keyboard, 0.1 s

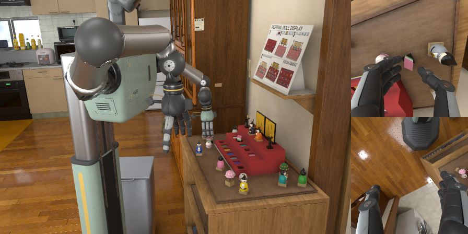R -15 358 902, 0 100 0, 36 0 93, 126, tips 0 -75 145, 23 74 147, 0 74 147, -23 74 147. L 176 658 1722, 10 99 -2, 22 0 98, 34, tips 0 27 145, 23 -25 147, 0 -25 147, -23 -25 146. Base. Camera 727, -1 30 95, 100 4 0

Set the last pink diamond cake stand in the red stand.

L> f6 x6 thumb 0 -3 0 index 0 4 0 middle 0 3 0 ring 0 3 0
